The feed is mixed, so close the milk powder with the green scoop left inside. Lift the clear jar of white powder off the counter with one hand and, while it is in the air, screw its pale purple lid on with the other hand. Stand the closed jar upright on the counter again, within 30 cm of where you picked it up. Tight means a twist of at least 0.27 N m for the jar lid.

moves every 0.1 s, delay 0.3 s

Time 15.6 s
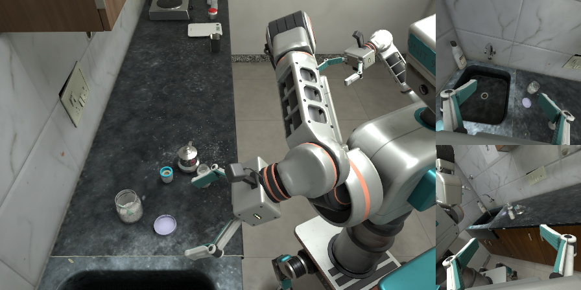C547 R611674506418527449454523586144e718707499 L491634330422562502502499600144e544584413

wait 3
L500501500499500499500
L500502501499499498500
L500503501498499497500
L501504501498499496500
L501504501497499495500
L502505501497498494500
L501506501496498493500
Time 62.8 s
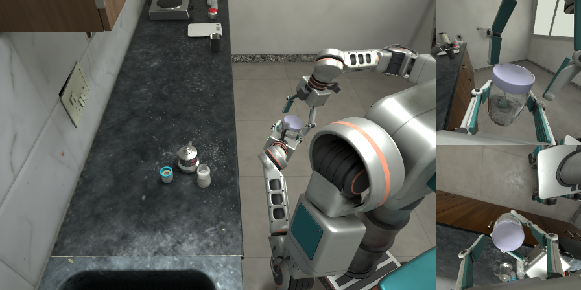C547 R575697467476597503542514410112e663654502 L572711470537532587586523455079e556719334

hold
hold
R502491500
R505480500 L499500499
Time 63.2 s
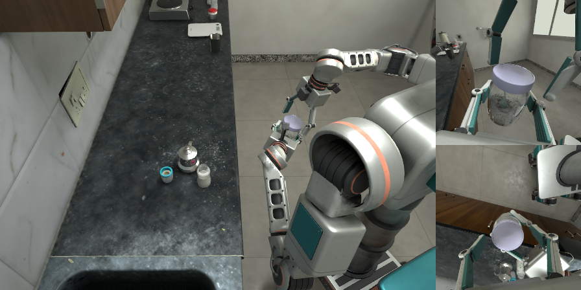C547 R575697467476597503542514410112e663654502 L572711470538532587586523454079e556719334

R508468499 L493500497500499500500
R509463498 L484500492500498499500
R508466498 L469499485500496498500
R506475499 L454499478500494498500
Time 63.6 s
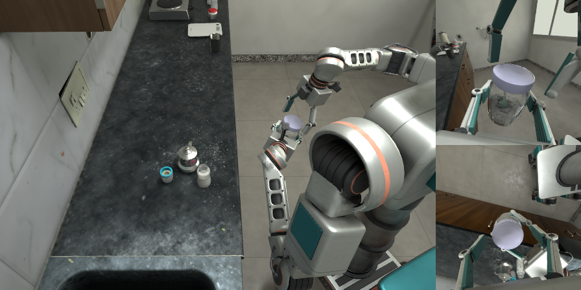C547 R575694467476597504542514410112e663653503 L572711470538532587586523454079e556719334

R504486500 L443496473501493497500e488485468
R502493500 L437493471501492497500e488484467
L435488470501492496500e490484470
L435484470501491497500
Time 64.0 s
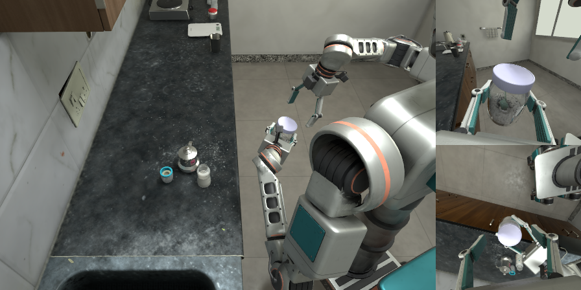C547 R578684466476597503542514410112e663646504 L564711466535532588588521457079e553716329

L435481469501491497500
L435480469501491497500
L435479470500491496500
L435480470500491496500e492488486
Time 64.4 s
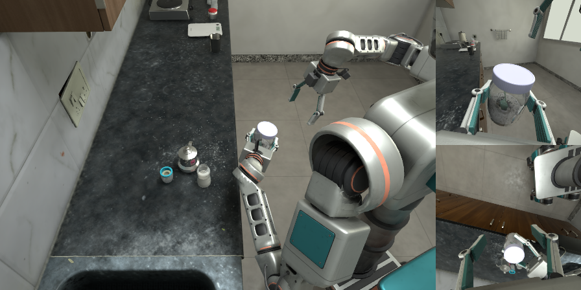C547 R579682466476597503542514410112e664645505 L543708456529530591592518465079e549711319

L435482470501491496500e493490489
L435485469501492497500e493491491
L434488469501492497500e491491492
L434491469501492497500e488491495
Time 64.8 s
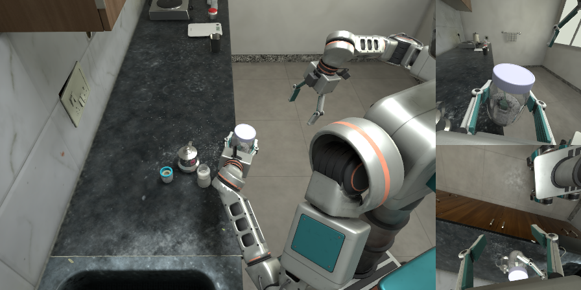C547 R579682466476597503542514410112e664645505 L522701446521528594596514474079e545706312

L433494469501493497500e487491496
L433496469500493497500e485491498
L433498468500493497500
L433499468500493498500
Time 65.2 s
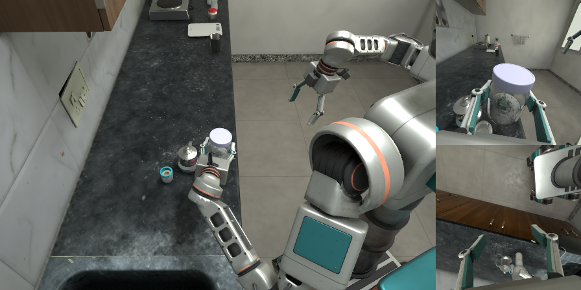C547 R579682466476597503542514410112e663645504 L501697436514527595598511483079e543702310

L433500468500493498500
L432500468500493498500
L432501468500493497500
L432501468501493497500
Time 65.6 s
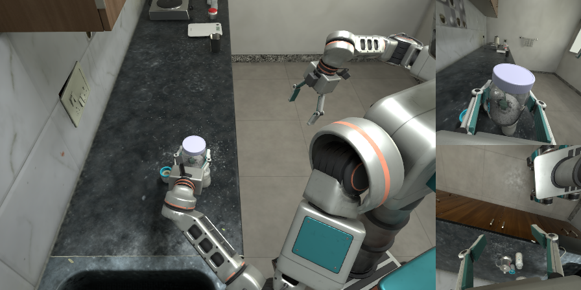C547 R579682466476597503542514410112e664645504 L480696426508526596599508490079e537699309

L433501469501493498500
L434501469500493498500e472485510
L439506471500493498500
L444512474500494498500
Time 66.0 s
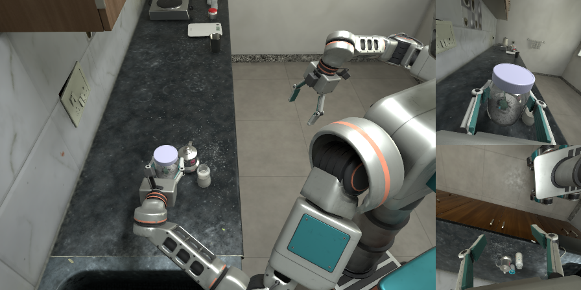C547 R579682466476597503542514410112e664645505 L458696415502525597600505497079e529695310

L454522478500495498500
L462531482500495498500
L472541487
L481550491499496499500
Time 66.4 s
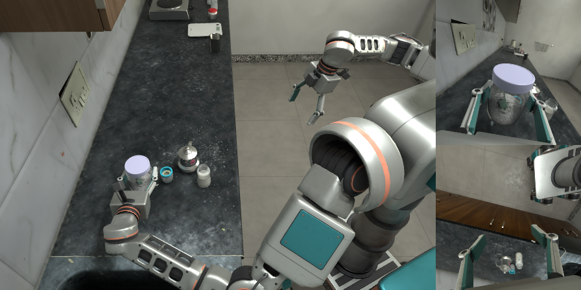C547 R579682466476597503542514410112e664645505 L438698405496524597600502504079e520690313

L487557494
L492559496
L494555497500498500500
L496547498
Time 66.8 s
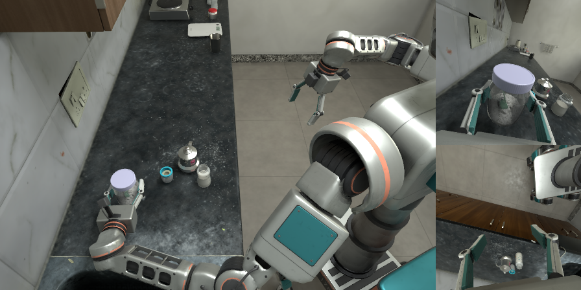C547 R579682466476597503542514410112e664645504 L427709400493524597600500508079e515689318

L498534499
L499521500
L499511500
L500505500
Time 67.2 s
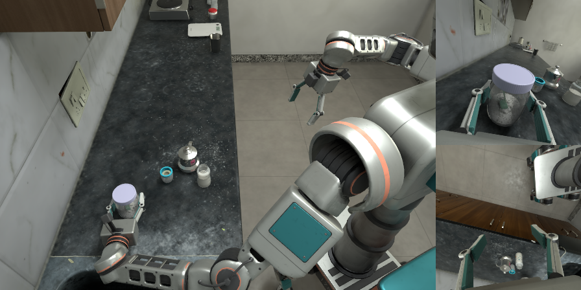C547 R578682466476597504542514410112e663645504 L425727399491524597600500510079e513691325

hold
hold
hold
hold
